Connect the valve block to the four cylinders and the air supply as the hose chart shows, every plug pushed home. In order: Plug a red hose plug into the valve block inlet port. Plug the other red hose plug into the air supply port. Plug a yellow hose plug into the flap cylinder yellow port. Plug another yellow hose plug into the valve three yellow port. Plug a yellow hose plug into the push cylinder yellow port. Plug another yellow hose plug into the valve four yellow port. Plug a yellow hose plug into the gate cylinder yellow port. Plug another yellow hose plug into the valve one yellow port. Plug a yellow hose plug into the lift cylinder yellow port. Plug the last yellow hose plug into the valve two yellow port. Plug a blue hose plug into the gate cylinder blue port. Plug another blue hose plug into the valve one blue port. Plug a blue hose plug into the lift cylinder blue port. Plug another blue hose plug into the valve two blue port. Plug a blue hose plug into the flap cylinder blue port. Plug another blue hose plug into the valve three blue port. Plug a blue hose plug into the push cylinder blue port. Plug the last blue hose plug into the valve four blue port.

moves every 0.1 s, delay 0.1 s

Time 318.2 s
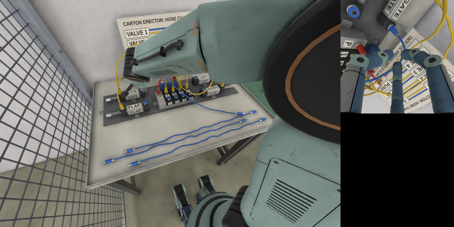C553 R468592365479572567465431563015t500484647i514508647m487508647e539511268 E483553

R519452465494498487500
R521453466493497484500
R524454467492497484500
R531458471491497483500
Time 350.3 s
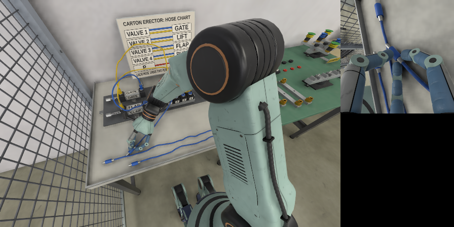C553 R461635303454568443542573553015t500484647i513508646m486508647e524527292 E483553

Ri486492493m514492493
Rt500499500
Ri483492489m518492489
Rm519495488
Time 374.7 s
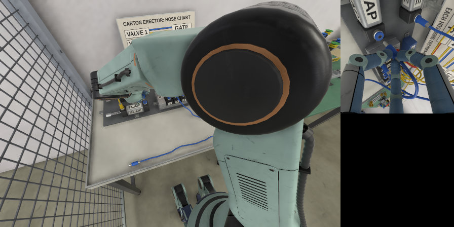C553 R469607358520573565522432570009t500483647i510503645m490502645e521519276 E483553

hold
hold
hold
R500501499501499500500
R500504499502499498500
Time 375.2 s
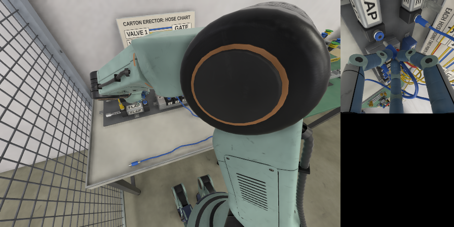C553 R469607358520573565522432570009t500483647i510503645m490502645e521519276 E483553

R499505499502498497500
R499506499503498497500
R500506499503498498500
R500506499502499498500
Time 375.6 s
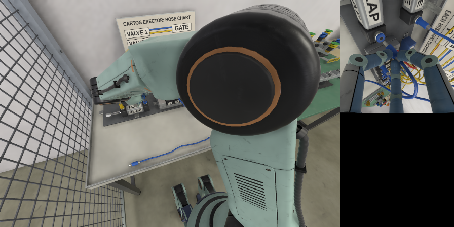C553 R468609358521570568518429568009t500483647i510503645m490502645e520520277 E483553

R499505500501499499500
R499506500
R500506499
R500506499
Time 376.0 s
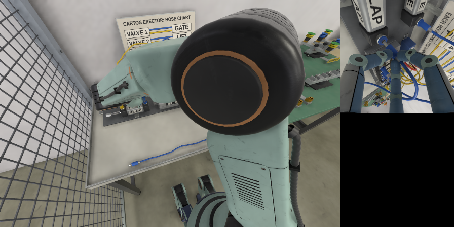C553 R468611358521568570516427567009t500483647i510503645m490502645e518521277 E483553

R500505499
R500505499
R499506499
R499507499
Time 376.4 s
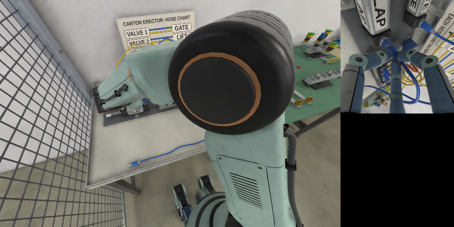C553 R468613357521568570515427567009t500483647i510504645m490503645e518521278 E483553

R500507500
hold
hold
R499506500
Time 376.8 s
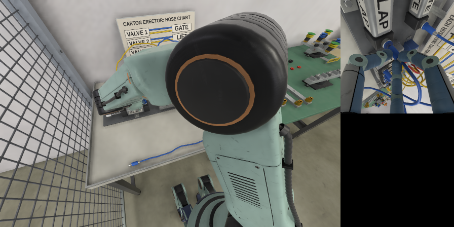C553 R468614357521568570515427566010t500483647i510505645m490505646e517522278 E483553

R499510500
R499513499
R499514499i489493494m512493494
R499516499i489493494m512493494
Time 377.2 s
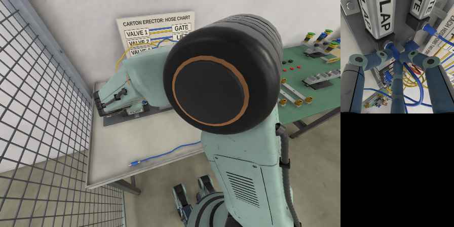C553 R468616357521568570516427566013t500483647i510509646m490508646e516522278 E483553

R499516499
R500514499
Rm509490495
hold
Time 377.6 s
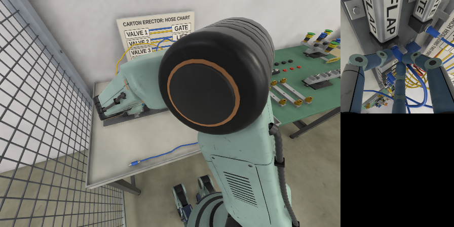C553 R467618356521567571516426565018t500483647i509514646m491514647e515523279 E483553

hold
hold
R501504504
R501496506
R502490506
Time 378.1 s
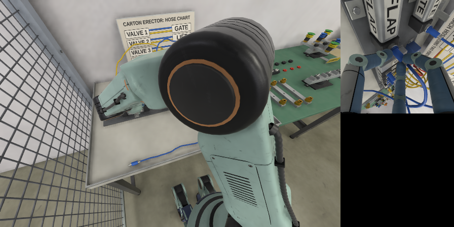C553 R467618356521567571515426566017t500483647i509513646m490513647e515523279 E483553

R502488504i490494495m510496496
R501490502i491501497m508502497
Ri492503497m506503498
Ri491502496m506501498
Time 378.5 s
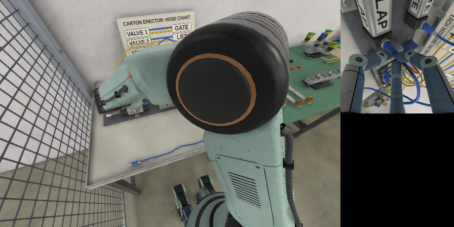C553 R468614357521568570515427567006t500483647i507503645m492503645e517522278 E483553

Ri491501496m506500498
Rm507499497
hold
hold
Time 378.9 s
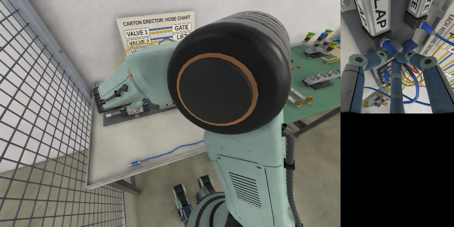C553 R468613358521569570515427567006t500483647i506504644m492503645e518521278 E483553

hold
R500498498t500502500i509505503m494506502
R499496495i510506503m492507502
R497493490i511506503m492508502
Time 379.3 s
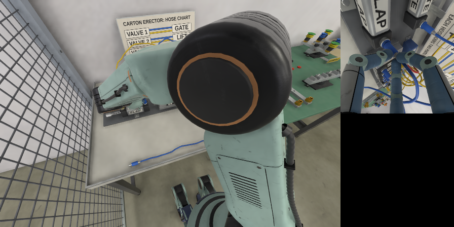C553 R468613357521569570515427567006t500483647i507504644m492503645e518521277 E483553

R495490485i504502501m497502501
R493484479i499499500m500499500
R492477473m502498500
R491468468
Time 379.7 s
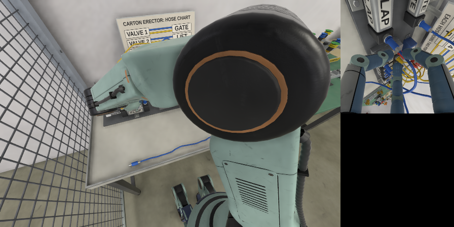C553 R466608351521568570515427567018t500485647i515509647m485509647e519519274 E483553

R489460465
R488455464
R489452463
R491451463499500499500
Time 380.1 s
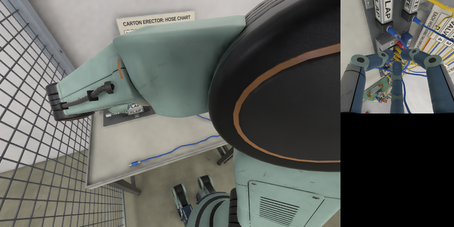C553 R461591336521568570515427567015t500485647i514508647m487508647e525515267 E483553

R495452465499500497500
R506455470496498493500
R521460477493496489500
R538469487490494485500
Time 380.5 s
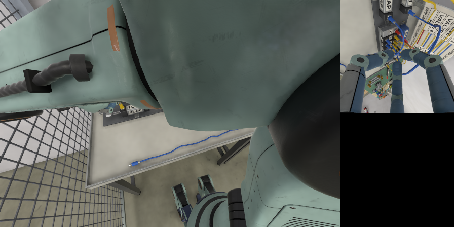C553 R460571321523569569511428569015t500485647i514508647m487507647e531511262 E483553

R551478495487492482500
R559489502486491481500
R563497506485490481500
R563504509484490482500
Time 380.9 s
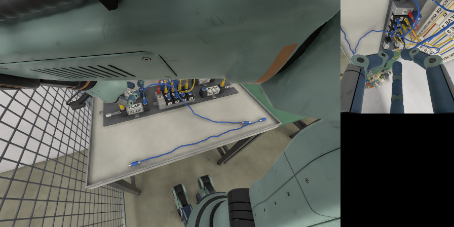C553 R480561317532574560486441580015t500485647i514508647m487507647e545508259 E483553

R562507511483490482500
R561509512483490483500
R562511513482490483500
R561513513482490484500
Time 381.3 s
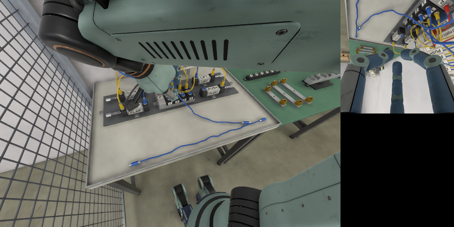C553 R508564322543577547461469587015t500485647i514508647m487507647e559507254 E483553

R560515513481489486500
R560516513481489487500
R559517513481489487500
R558520514480489487500
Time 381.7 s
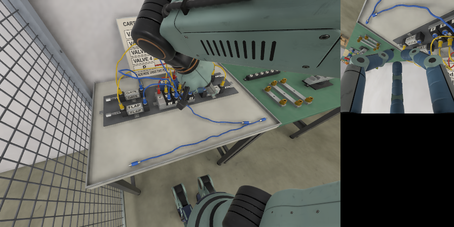C553 R534570327552579533444503583015t500485647i514508647m487507647e562506245 E483553

R557524514480489488500
R555527514479489490500
R554531514479489490500
R551536514478490491500
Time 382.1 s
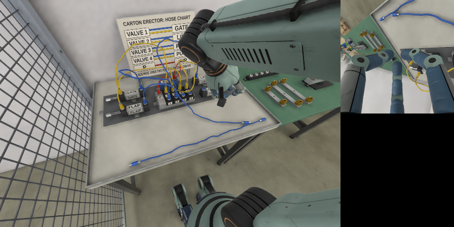C553 R559580332561577518434536566015t500485647i514508647m487507647e555506245 E483553

R548541514477490492500
R543546514478489493500
R538549512478490494500
R534551510479491495500
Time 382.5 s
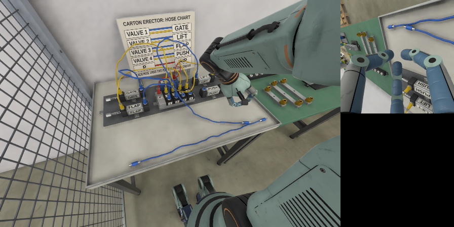C553 R579597338568574502432562539015t500485647i514508647m487507647e548508261 E483553

R529551509481492497500
R524545506487494498500
R519539503492496498500
R513529500
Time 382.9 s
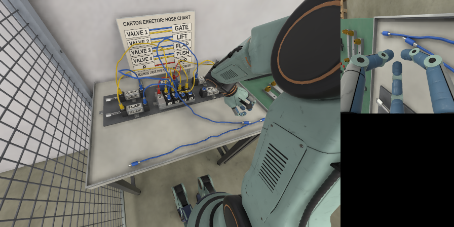C553 R592617341572569490432572513015t500485647i514508647m487507647e547516282 E483553

R508520500
R504509500
R501504499
hold
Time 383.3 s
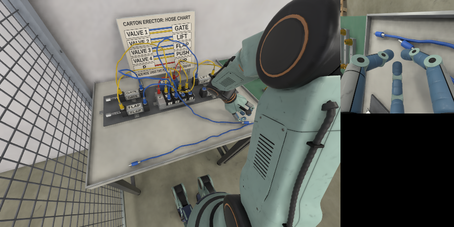C553 R596626341573568489433573510015t500485647i514508647m487507647e548519289 E483553

R500500500
R500500500500499500500
R501503497500496500500
R501507493500492500500
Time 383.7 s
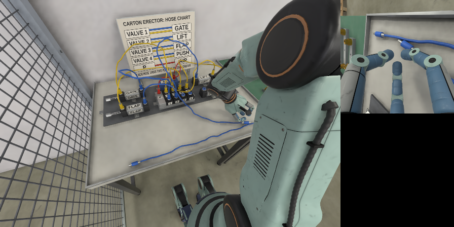C553 R596627341573568490433573510015t500485647i514508647m487507647e548519289 E483553

R502509491500490500500
R502510491500490500500
R501510493500492500500
R500509496500495501500
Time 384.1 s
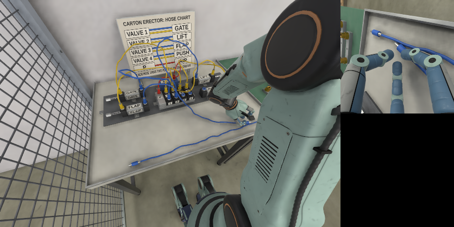C553 R597630338573568500432573500015t500485647i514508647m487507647e548518286 E483553

R500507500
R500505503500499500500
R500503506
R500502508
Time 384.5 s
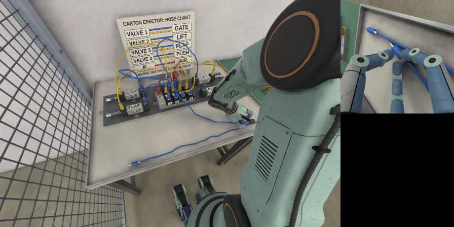C553 R597633337573568503432573497015t500485647i514508647m487507647e548518287 E483553

R500502506
R500503503
R501504501
R502504499
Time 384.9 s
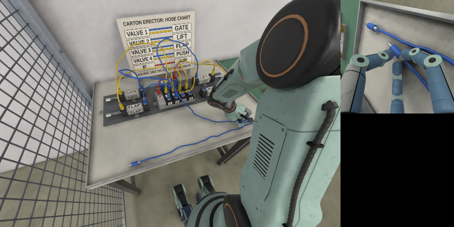C553 R597634340573568503432573497015t500485647i514507647m487507647e548519289 E483553

hold
R501502499
Ri500502500m500502500
hold
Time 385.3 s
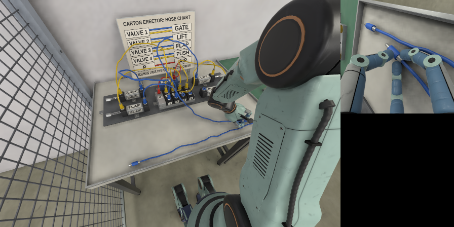C553 R597635340573568503432573497013t500485647i513506646m487506646e548520290 E483553

Ri501503501m499503500
hold
R501499500500498500500m499503501
R502498500500495500500i501504502m499503501
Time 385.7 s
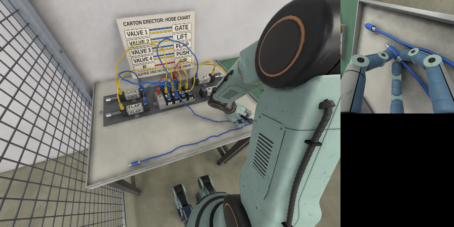C553 R597635340573568503432573497013t500485647i512506646m487506646e548520290 E483553

R502499499500495500500i501503501m499503501
R501502499m500501501
R500503500500499500500i502502501
Rm500500501
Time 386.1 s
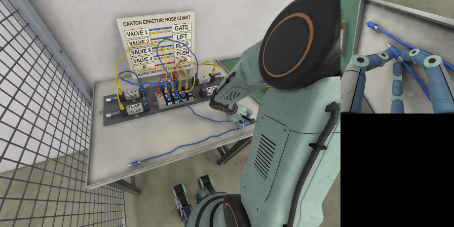C553 R598635340573568507432573493015t500485647i513508646m486508646e549519288 E483553

R501502500m500501500
hold
Rt500498500i499500500m501500500
Ri485492492m515492492
hold
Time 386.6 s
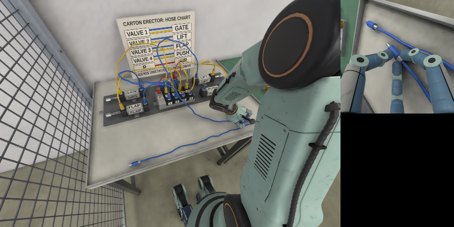C553 R598635340573568508432573493013t500484647i512506646m488506646e549519288 E483553

hold
Ri488498495m512498495
Ri489500495m511500495
hold
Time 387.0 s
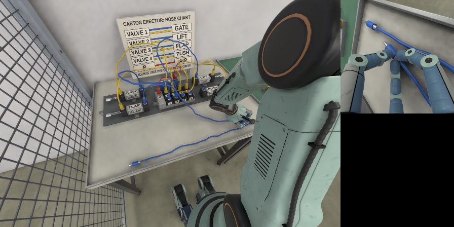C553 R598636340573568508432573493009t500483647i510501645m490502645e549519288 E483553

hold
Ri489499495
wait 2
R500495500
R500490500
R497483501501500502500
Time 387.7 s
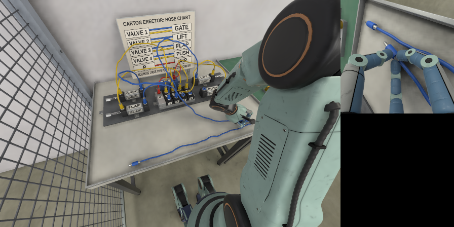C553 R598635339573568508432573493009t500483647i510502645m490502645e549519288 E483553

R494476503502501505500
R488468506504502511500
R483464508506502516500
R478461509507503520500
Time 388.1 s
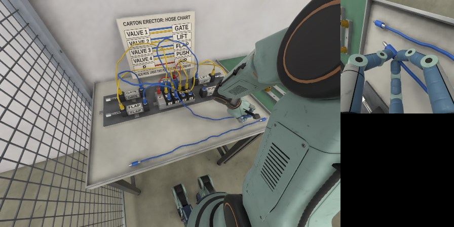C553 R595625341567574509426567496009t500483647i510502645m490502645e549513277 E483553

R474460512508504524500
R472463514508504525500
R469468515507504525500
R464478517506504526500
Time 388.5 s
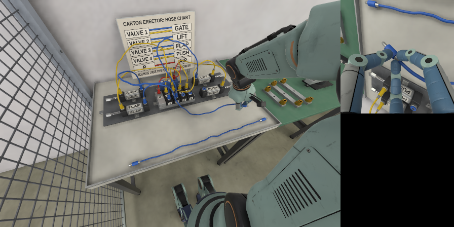C553 R583609346540590516408539507009t500483647i510502645m490502645e549508261 E483553

R460487519505504527500
R458494520504505527500
R456497521504505527500
R455499521502505527500
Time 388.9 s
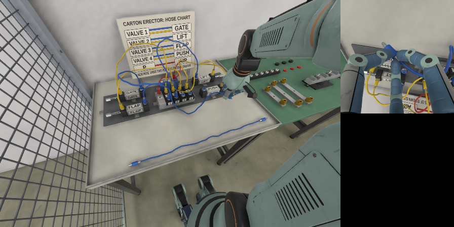C553 R565602354505597522401501515009t500483647i510502645m490502645e549508260 E483553

R455499521501504527500
R455500521500504528500
R456501521499504528500
R456502520498504527500
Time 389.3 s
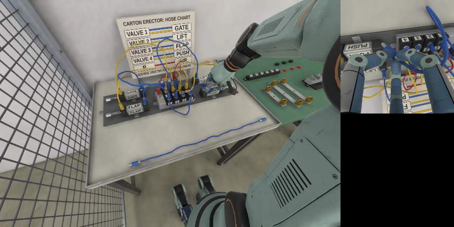C553 R545601363469592525409464522009t500483647i510502645m491503645e550510268 E483553

R459504519498503524500
R466509515499503519500
R474513511499502514500
R483515506499501508500
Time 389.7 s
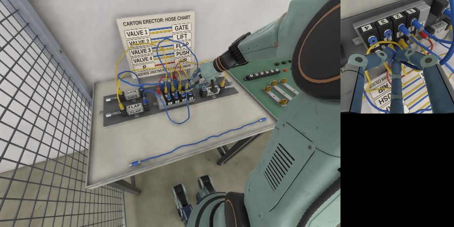C553 R527602371442577526428437527009t500483647i510501645m491504645e551514278 E483553

R491514503
R496509501
hold
hold
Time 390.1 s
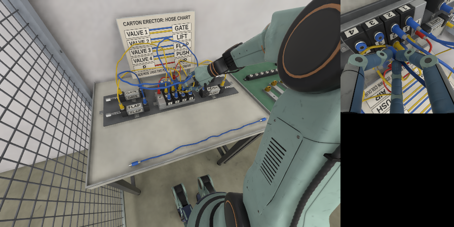C553 R522607373437573526432432528008t500483647i509501644m491504645e551516283 E483553

hold
hold
hold
hold
